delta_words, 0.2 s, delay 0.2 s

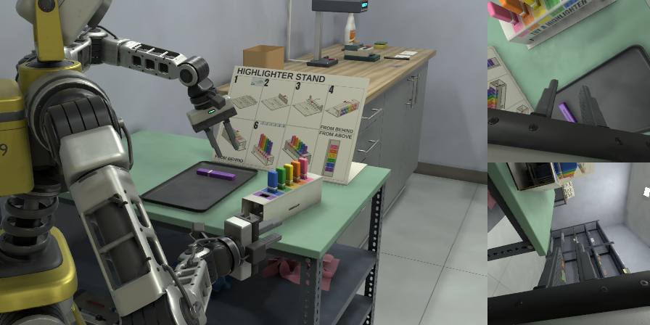R 64 517 1082, 68 0 73, 0 -100 -1, 22. L -40 455 1419, 38 92 0, -90 37 -23, 34. Base. Camera 1434, 0 33 94, 100 -1 0

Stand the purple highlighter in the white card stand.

R right 0 tipaway 0 L left 46 down 27 away 88 tipnear 25 ccw 21 tipright 4
